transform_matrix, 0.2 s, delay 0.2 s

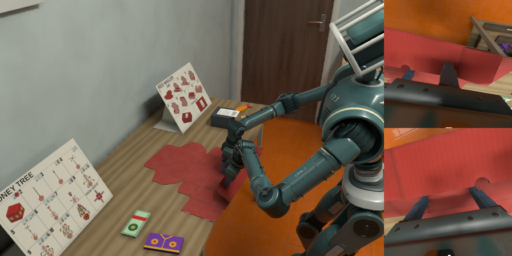R 523 -51 796, 17 -1 -98, 8 100 0, 100. L 473 106 824, 34 -3 -94, 10 99 0, 0. Base. Camera 129 1234 1763, 35 -79 -49, -92 -39 -3
right matrix: -0.982 0.081 0.172 0.523 0.080 0.997 -0.014 -0.051 -0.173 0.000 -0.985 0.796; gripper: 0.100
left matrix: -0.935 0.102 0.340 0.473 0.097 0.995 -0.030 0.106 -0.342 0.005 -0.940 0.824; gripper: 0.000
base: 0.000 0.000 0.000

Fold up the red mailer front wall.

right matrix: -0.983 0.098 0.155 0.519 0.095 0.995 -0.026 -0.055 -0.157 -0.010 -0.988 0.778
left matrix: -0.933 0.106 0.343 0.478 0.103 0.994 -0.029 0.108 -0.344 0.009 -0.939 0.818
